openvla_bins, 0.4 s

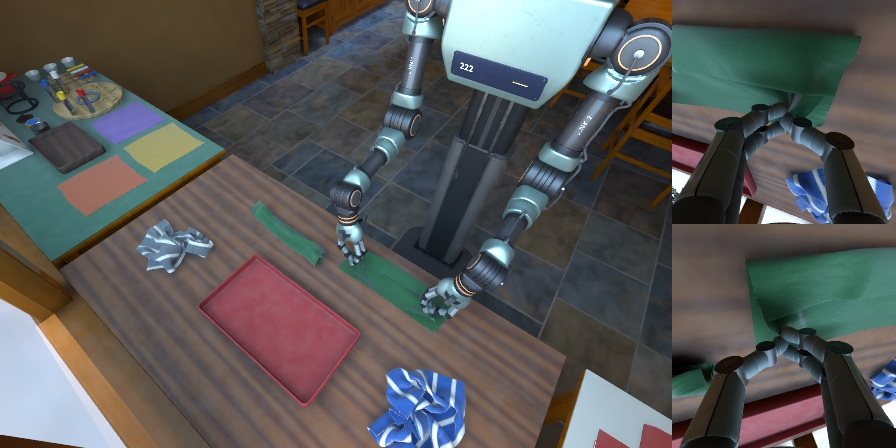R 53 112 1062, 11 82 56, 79 28 -55, 0, tips 0 -4 143, 12 5 145, -12 6 145. L 272 244 957, -34 57 75, 72 67 -18, 0, tips 0 4 143, 12 -6 145, -12 -6 145. Base. Camera 1724, 0 -62 -78

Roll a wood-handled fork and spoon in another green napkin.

128 126 128 123 126 130 0 128 128 128 128 128 128 128 128 128 129 128 128 124 126 131 0 128 128 128 128 128 128 128 128 128 128 128 128
